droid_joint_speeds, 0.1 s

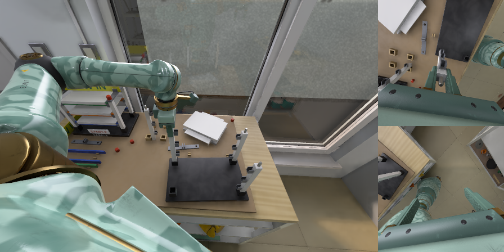R joints 136 68 -110 127 156 -120 98, 324 -297 411, 0 0 -100, 0 -100 0, 110. L joints 98 70 -98 128 122 -105 36, 351 301 263, 0 1 -100, -81 -58 -1, 20. Torso joints 451. Base. Head 34 45. Camera 100 46 641, 58 40 -71, 57 -82 0

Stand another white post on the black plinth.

[0.00, 0.00, 0.00, 0.00, 0.00, 0.00, 0.00, 0.00, -0.13, -0.01, -0.02, -0.02, -0.17, 0.11, -0.06, 1.00, 0.000, 0.000, 0.000, 0.00, 0.00, 0.00]
